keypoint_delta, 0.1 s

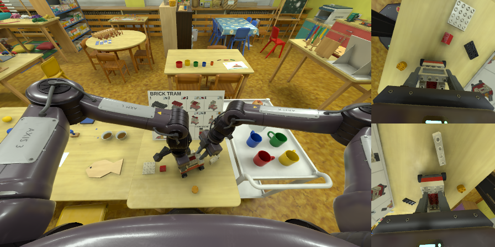R 72 573 274, -39 91 -17, 39 0 -92, 25. L -26 572 234, 0 100 0, -39 0 92, 63. Base. Head -1 50. Camera 671, 0 77 64, 100 0 0

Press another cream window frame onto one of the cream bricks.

R500502500500500501499499500 L500500500504499491497499509
